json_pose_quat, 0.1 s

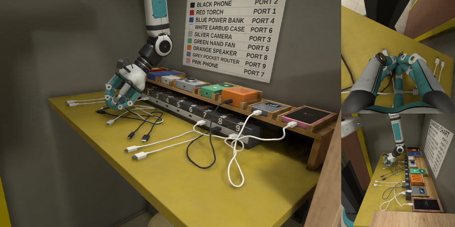R 367 104 56, -62 16 -76, 47 86 -20, 8, tips 0 -13 145, 10 -4 144, 7 9 145, -5 11 144, -10 -6 144. Base. Camera 28 -582 300, 62 71 -34, 77 -64 5
{"arm": {"position": [0.367, 0.104, 0.056], "rotation": [0.343, -0.261, -0.902, 0.010], "gripper": 0.008, "thumb": [0.000, -0.013, 0.145], "index": [0.010, -0.004, 0.144], "middle": [0.007, 0.009, 0.145], "ring": [-0.005, 0.011, 0.144], "little": [-0.010, -0.006, 0.144]}, "base": [0.000, 0.000, 0.000]}

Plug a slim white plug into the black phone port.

{"arm": {"position": [0.364, 0.090, 0.054], "rotation": [0.341, -0.185, -0.921, 0.038], "gripper": 0.000, "thumb": [0.000, -0.009, 0.143], "index": [0.007, -0.002, 0.142], "middle": [0.004, 0.005, 0.142], "ring": [-0.004, 0.005, 0.142], "little": [-0.006, -0.002, 0.141]}}
